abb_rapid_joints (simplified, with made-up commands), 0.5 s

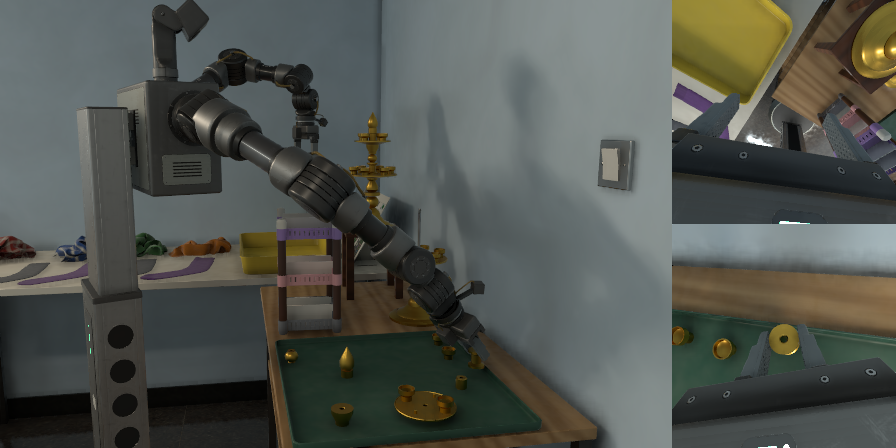R joints 36 67 -76 60 -9 6 84, 532 -668 61, 64 -1 -77, -2 -100 0, 35. L joints 124 22 -125 84 -72 33 149, 588 243 438, 0 0 -100, 0 -100 0, 110. Torso joints 846. Base. Camera -354 -1553 545, 50 85 -16, 86 -51 0
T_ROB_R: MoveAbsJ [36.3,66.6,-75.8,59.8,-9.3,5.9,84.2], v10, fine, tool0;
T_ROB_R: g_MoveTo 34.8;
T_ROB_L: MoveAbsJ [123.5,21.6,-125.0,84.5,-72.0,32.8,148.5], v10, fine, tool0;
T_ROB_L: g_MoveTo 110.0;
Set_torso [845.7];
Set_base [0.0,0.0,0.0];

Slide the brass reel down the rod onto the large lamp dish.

T_ROB_R: MoveAbsJ [47.0,70.4,-74.5,73.8,-23.1,4.1,75.7], v300, fine, tool0;
T_ROB_R: g_MoveTo 25.3;
